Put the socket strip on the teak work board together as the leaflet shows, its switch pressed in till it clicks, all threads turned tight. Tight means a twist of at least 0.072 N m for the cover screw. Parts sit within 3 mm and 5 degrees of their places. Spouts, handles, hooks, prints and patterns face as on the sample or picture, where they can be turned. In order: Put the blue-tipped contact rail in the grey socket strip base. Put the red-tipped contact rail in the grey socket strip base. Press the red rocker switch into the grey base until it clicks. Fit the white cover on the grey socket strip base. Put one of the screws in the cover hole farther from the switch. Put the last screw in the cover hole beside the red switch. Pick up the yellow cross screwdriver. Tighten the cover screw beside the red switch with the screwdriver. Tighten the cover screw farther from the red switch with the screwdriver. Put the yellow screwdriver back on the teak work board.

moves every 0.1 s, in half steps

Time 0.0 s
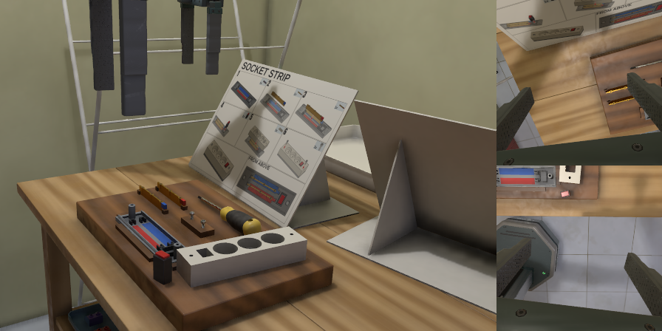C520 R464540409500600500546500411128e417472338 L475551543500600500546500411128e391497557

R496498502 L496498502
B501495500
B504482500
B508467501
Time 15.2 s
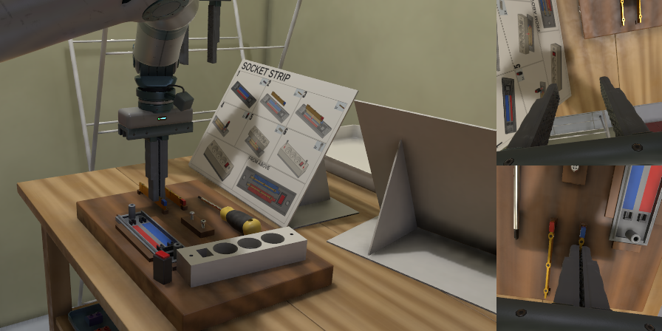C520 R460606495500600500418500442002e471502418 L474549548500600500417500444056e391499561

R506436468e496462463
R513448437
R519470406
R525486388
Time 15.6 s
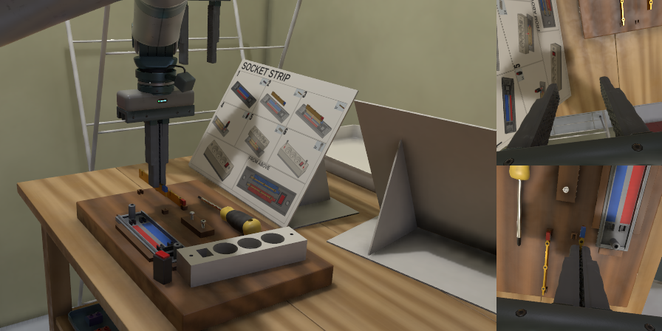C520 R462597488500600500418500442002e471495408 L474549548500600500417500444056e391500561

R526494380
R526498380e513498391
R522508394
R516526417
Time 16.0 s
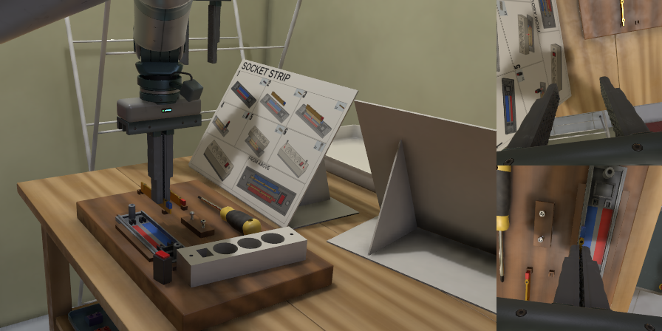C520 R467596466500600501418500442002e473494388 L474549548500600500417500444056e391500561

R508538449
R503540474
R501530492
hold
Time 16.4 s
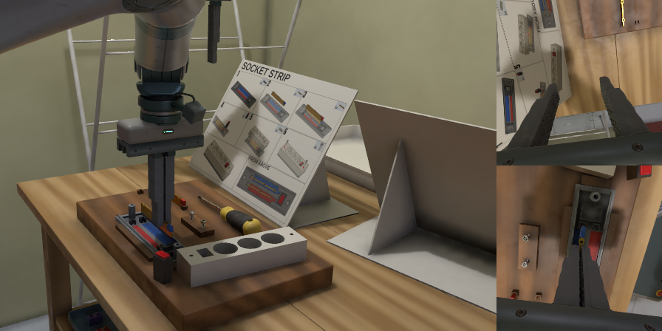C520 R468602459500600500418500442002e475498383 L474549548500600500417500444056e391500560

hold
hold
hold
R498498500
R498498502
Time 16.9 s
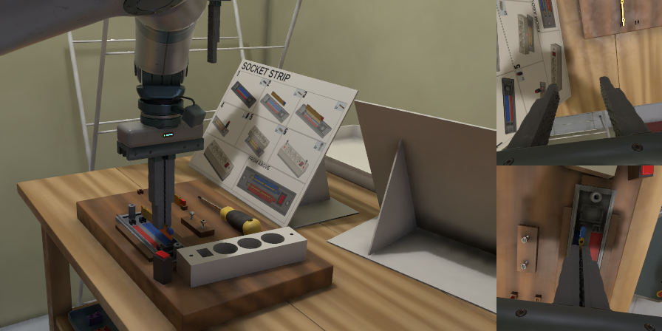C520 R469603459500600500418500442002e475498383 L474549548500600500417500444056e391500561

hold
R496498502
hold
hold
hold
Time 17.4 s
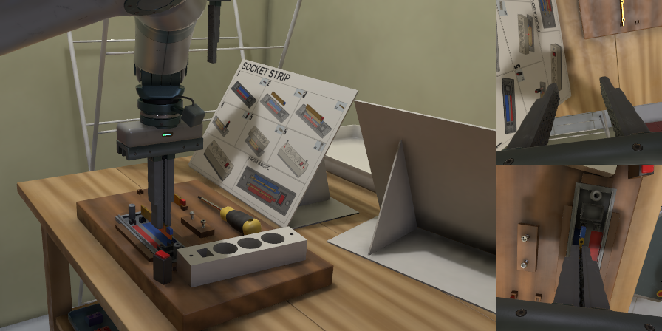C520 R468603459500600500418500442002e475498383 L474549548500600500417500444056e391500560

hold
R500502498498500498500
R500504496496500496500
R501506494
R498504496
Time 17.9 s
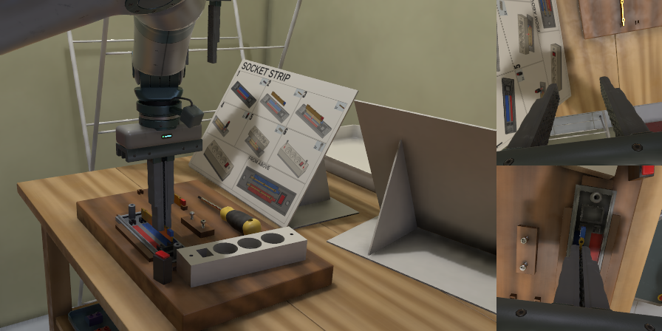C520 R469604459502600499418500442002e475498384 L474549548500600500417500444056e391500560

hold
R500500500
R498500504
R496500504
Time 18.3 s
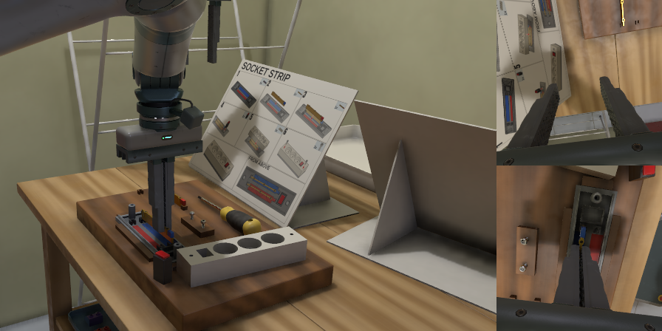C520 R469605459502600498418500442002e475498385 L474549548500600500417500444056e391500560

R494502503
R494502499502500500500
R498502500504500502500
R500502500
